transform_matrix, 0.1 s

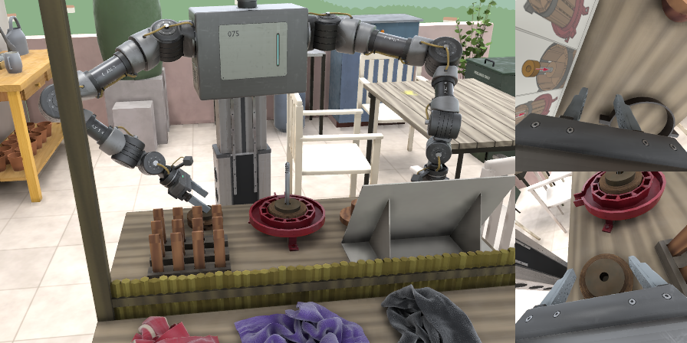R 249 -196 77, 6 73 -68, 100 -8 0, 96. L 455 480 50, 0 0 -100, -99 -12 0, 48. Base. Camera 1662 -349 802, -89 21 -41, 23 97 -2
right matrix: 0.058 0.997 0.058 0.249 0.677 -0.082 0.731 -0.196 0.733 -0.003 -0.680 0.077; gripper: 0.096
left matrix: 0.117 -0.993 0.004 0.455 -0.993 -0.117 -0.001 0.480 0.002 -0.004 -1.000 0.050; gripper: 0.048
base: 0.000 0.000 0.000

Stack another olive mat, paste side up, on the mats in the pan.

right matrix: 0.059 0.997 0.058 0.249 0.678 -0.083 0.731 -0.196 0.733 -0.003 -0.680 0.069
left matrix: 0.117 -0.993 0.004 0.455 -0.993 -0.117 -0.001 0.480 0.001 -0.004 -1.000 0.050
